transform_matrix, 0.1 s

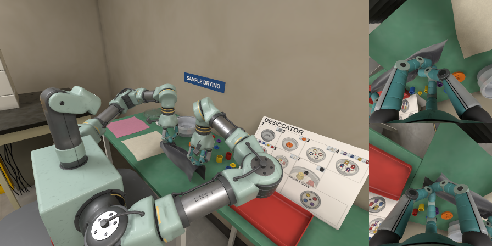R 438 -97 144, 1 0 -100, -1 100 0, 5, tips 0 4 144, 10 6 140, -12 11 145. L 436 127 144, 0 0 -100, -1 100 0, 8, tips 0 -21 132, 9 0 139, -6 2 137. Base. Camera -9 -499 616, 59 68 -44, 76 -65 3
right matrix: -1.000 -0.006 0.006 0.438 -0.006 1.000 0.002 -0.097 -0.006 0.001 -1.000 0.144; gripper: 0.005; thumb: 0.000 0.004 0.144; index: 0.010 0.006 0.140; middle: -0.012 0.011 0.145
left matrix: -1.000 -0.006 0.002 0.436 -0.006 1.000 0.002 0.127 -0.002 0.002 -1.000 0.144; gripper: 0.008; thumb: 0.000 -0.021 0.132; index: 0.009 0.000 0.139; middle: -0.006 0.002 0.137
base: 0.000 0.000 0.000

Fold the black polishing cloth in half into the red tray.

right matrix: -1.000 -0.005 0.000 0.398 -0.005 1.000 0.000 -0.099 0.000 0.000 -1.000 0.151; gripper: 0.014; thumb: 0.000 0.023 0.129; index: -0.003 -0.002 0.132; middle: 0.015 -0.008 0.125
left matrix: -1.000 -0.007 -0.004 0.395 -0.007 1.000 0.001 0.127 0.004 0.001 -1.000 0.151; gripper: 0.005; thumb: 0.000 -0.020 0.133; index: -0.006 0.003 0.130; middle: 0.005 0.003 0.131
